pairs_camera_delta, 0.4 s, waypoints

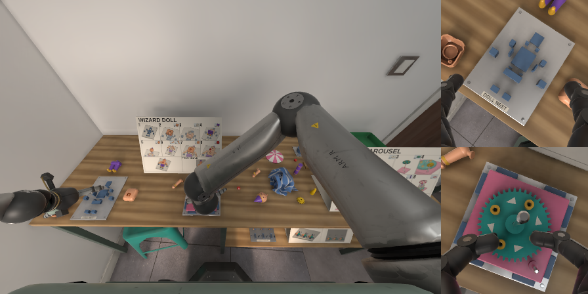R -81 207 650, -16 23 96, 91 -35 23, 32, tips 0 -25 129, 23 103 129, 0 24 131, -23 100 131. L -556 195 581, -28 21 94, 87 -36 34, 119, tips 0 69 145, 23 -102 129, 0 -67 147, -23 -103 129. Base. Head 0 46. Camera 679, 0 -69 -72

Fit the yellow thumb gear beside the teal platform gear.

R: position x=+21 y=-3 z=-38 rotation rx=+0.0 ry=+0.7 rz=+0.7 grip=+1 thumb thumb_x=+0 thumb_y=+0 thumb_z=+0 index index_x=+0 index_y=+0 index_z=+0 middle middle_x=+0 middle_y=+0 middle_z=+0 ring ring_x=+0 ring_y=+3 ring_z=-3 | L: position x=+0 y=+0 z=+0 rotation rx=+0.1 ry=+0.0 rz=+0.0 grip=-28 thumb thumb_x=+0 thumb_y=-12 thumb_z=+0 index index_x=+0 index_y=+0 index_z=+0 middle middle_x=+0 middle_y=+18 middle_z=+0 ring ring_x=+0 ring_y=+0 ring_z=+0 | base forward=+0 left=+0 turn_left=+0.0
